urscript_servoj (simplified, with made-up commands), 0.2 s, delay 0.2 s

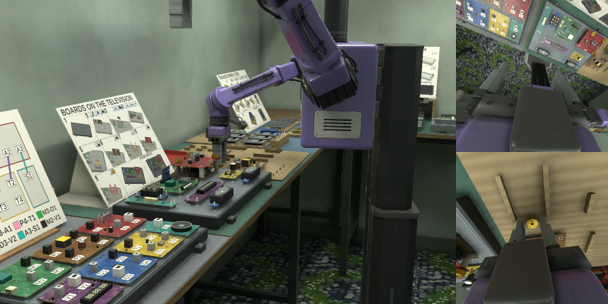R joints 96 86 62 116 -75 -84 68, 402 -396 831, 0 0 -100, -21 -98 0, 34. L joints 153 41 66 93 10 -139 102, 407 195 1287, 0 0 -100, 0 -100 0, 94. Torso joints 749. Base. Camera 133 1513 1275, 12 -97 -21, -99 -13 1
right: servoj([1.6783, 1.5022, 1.0896, 2.0193, -1.3111, -1.4589, 1.1787])
right: rq_move(162)
left: servoj([2.6728, 0.7174, 1.1446, 1.6157, 0.1698, -2.4278, 1.7842])
left: rq_move(0)
set_torso([0.749])
set_base([0.000, 0.000, 0.0000])

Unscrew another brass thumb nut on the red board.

right: servoj([1.8343, 1.5500, 1.1952, 2.0910, -1.0735, -1.7686, 1.3596])
left: servoj([2.6719, 0.7170, 1.1446, 1.6148, 0.1693, -2.4277, 1.7836])
